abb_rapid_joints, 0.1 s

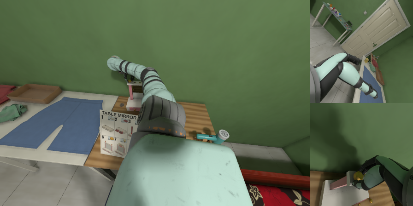R joints 24 76 -15 55 79 -114 136, 333 -752 253, -1 1 -100, -53 -85 0, 26, tips 13 20 104, 18 58 105, 3 59 105. L joints -1 24 -17 141 26 -55 131, 408 108 362, 48 -88 1, -84 -46 29, 81, tips 13 10 103, 18 -89 104, 3 -89 105. Torso joints 329. Base. Head -80 45. Camera 32 -83 722, 9 -70 -71, -98 -17 5
T_ROB_R: MoveAbsJ [24.1,76.3,-15.5,55.0,78.5,-114.2,135.6], vmax, fine, tool0;
T_ROB_R: g_MoveTo 26.3;
T_ROB_R: Set_thumb [12.5,19.9,104.3];
T_ROB_R: Set_index [17.8,58.0,105.3];
T_ROB_R: Set_middle [3.0,59.5,105.1];
T_ROB_L: MoveAbsJ [-1.0,23.6,-17.3,141.1,26.5,-55.4,131.1], vmax, fine, tool0;
T_ROB_L: g_MoveTo 80.6;
T_ROB_L: Set_thumb [12.7,10.3,103.3];
T_ROB_L: Set_index [17.8,-89.0,104.3];
T_ROB_L: Set_middle [3.4,-89.5,105.3];
Set_torso [329.1];
Set_base [0.0,0.0,0.0];
Set_head [-80.0,44.5];

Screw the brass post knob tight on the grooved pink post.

T_ROB_R: MoveAbsJ [7.8,82.9,-9.5,68.3,76.0,-93.0,112.7], vmax, fine, tool0;
T_ROB_R: g_MoveTo 27.1;
T_ROB_R: Set_thumb [12.6,19.4,104.3];
T_ROB_R: Set_index [17.8,58.1,105.3];
T_ROB_R: Set_middle [3.0,59.7,105.1];
T_ROB_L: MoveAbsJ [-1.0,23.6,-17.3,141.0,26.5,-55.4,131.2], vmax, fine, tool0;
Set_base [-0.2,0.0,0.0];
Set_head [-79.9,44.5];
